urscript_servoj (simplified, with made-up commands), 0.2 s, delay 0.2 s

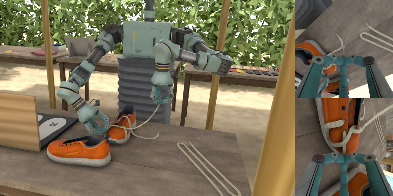R joints 49 17 -38 60 109 -102 8, 578 -65 43, -8 65 -76, 71 57 41, 0, tips 0 -6 134, 7 5 134, -6 4 135. L joints 73 36 -70 110 127 -131 23, 465 163 171, 0 0 -100, 9 100 0, 0, tips 0 6 134, 6 -4 134, -6 -4 134. Torso joints 397. Base. Camera 1478 314 535, -93 -19 -32, -22 97 5
right: servoj([0.8592, 0.2884, -0.6576, 1.0433, 1.9012, -1.7865, 0.1314])
right: rq_move(255)
right: set_thumb([0.000, -0.006, 0.134])
right: set_index([0.007, 0.005, 0.134])
right: set_middle([-0.006, 0.004, 0.135])
left: servoj([1.2690, 0.6253, -1.2236, 1.9194, 2.2181, -2.2793, 0.3952])
left: rq_move(255)
left: set_thumb([0.000, 0.006, 0.134])
left: set_index([0.006, -0.004, 0.134])
left: set_middle([-0.006, -0.004, 0.134])
set_torso([0.397])
set_base([0.000, 0.000, 0.0000])

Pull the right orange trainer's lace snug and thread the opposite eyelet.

right: servoj([0.8834, 0.2614, -0.7591, 1.2222, 1.6091, -1.6876, 0.4051])
right: set_thumb([0.000, 0.000, 0.130])
right: set_index([0.000, 0.000, 0.129])
right: set_middle([0.003, -0.002, 0.128])
left: set_thumb([0.000, 0.000, 0.129])
left: set_index([-0.001, 0.001, 0.128])
left: set_middle([0.001, 0.001, 0.128])
set_base([0.000, 0.000, 0.0003])
